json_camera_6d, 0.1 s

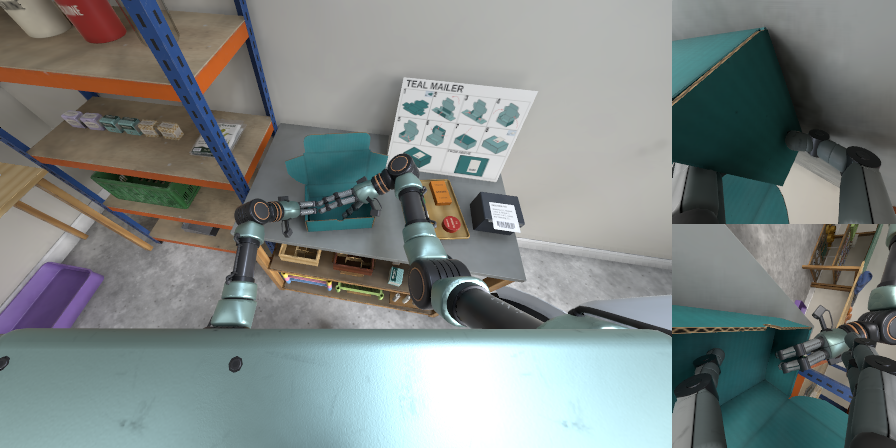R -3 -42 732, -81 44 39, -49 -12 -86, 126, tips 0 -76 145, 12 74 146, -12 74 147. L -96 -58 807, 51 -14 85, -86 1 52, 10, tips 0 10 125, 12 -18 130, -12 -17 131. Base. Head 0 60. Camera 689, 0 -51 -86
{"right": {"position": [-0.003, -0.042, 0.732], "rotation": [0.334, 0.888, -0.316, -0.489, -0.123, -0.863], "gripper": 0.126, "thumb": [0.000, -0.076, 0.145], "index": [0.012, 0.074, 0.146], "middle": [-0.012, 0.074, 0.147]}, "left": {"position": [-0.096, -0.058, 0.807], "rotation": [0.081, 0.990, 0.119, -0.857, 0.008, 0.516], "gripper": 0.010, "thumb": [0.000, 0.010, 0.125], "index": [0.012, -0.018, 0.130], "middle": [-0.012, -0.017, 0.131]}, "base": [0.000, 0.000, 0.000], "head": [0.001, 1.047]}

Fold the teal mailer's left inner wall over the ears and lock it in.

{"right": {"position": [-0.002, -0.033, 0.745], "rotation": [0.330, 0.878, -0.345, -0.476, -0.161, -0.865], "gripper": 0.126, "thumb": [0.000, -0.100, 0.130], "index": [0.012, 0.073, 0.147], "middle": [-0.012, 0.074, 0.147]}, "left": {"position": [-0.093, -0.059, 0.805], "rotation": [0.071, 0.989, 0.130, -0.856, -0.007, 0.516], "gripper": 0.000, "thumb": [0.000, 0.008, 0.127], "index": [0.012, -0.012, 0.128], "middle": [-0.012, -0.012, 0.128]}, "base": [0.000, 0.000, 0.000], "head": [0.002, 1.047]}
